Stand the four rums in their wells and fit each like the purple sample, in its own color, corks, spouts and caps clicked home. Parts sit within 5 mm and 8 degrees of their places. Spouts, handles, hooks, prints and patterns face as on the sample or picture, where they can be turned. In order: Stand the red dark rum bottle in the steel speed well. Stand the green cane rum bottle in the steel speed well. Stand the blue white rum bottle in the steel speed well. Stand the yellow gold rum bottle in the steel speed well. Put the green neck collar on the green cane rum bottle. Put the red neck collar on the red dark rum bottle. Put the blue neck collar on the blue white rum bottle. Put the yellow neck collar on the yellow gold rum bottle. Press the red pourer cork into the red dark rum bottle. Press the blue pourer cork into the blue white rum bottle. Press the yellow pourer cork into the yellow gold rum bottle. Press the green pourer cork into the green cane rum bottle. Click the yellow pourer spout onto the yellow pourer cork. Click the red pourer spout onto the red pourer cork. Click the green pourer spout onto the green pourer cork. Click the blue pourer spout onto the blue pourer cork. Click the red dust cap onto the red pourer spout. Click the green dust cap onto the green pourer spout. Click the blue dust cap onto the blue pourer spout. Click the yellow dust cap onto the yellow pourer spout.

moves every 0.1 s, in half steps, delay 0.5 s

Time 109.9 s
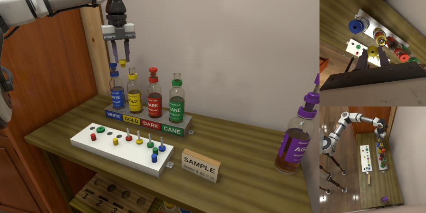C529 R466546429500600499595500532030e390502377

R500500500
hold
hold
hold
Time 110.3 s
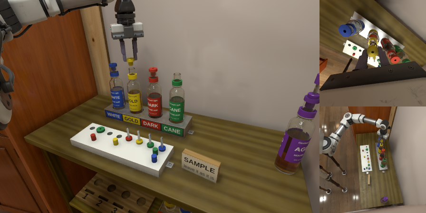C529 R472546431500600500595500532030e397502381

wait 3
R500506502
R500514502
R500518502
R500518500
R500516500
R500512500
R500506500
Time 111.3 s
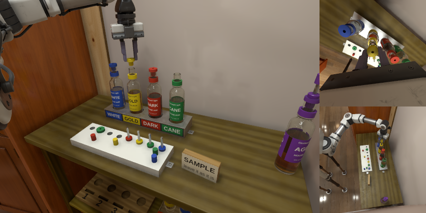C529 R472547431500600500595500532030e397502381

hold
hold
R500506500
R500514500
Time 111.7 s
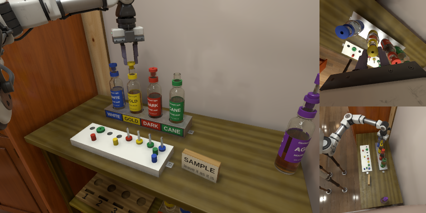C529 R472550431500600500595500532030e397504381

R500518500
R500518500
R500520500
R500530502
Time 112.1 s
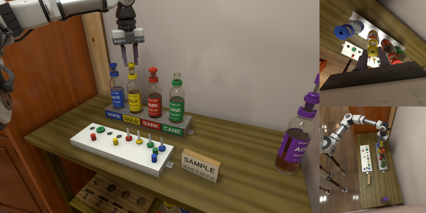C529 R472551431500600500595500532030e397504381

R500536502
R500540502
R500542502
R500540502
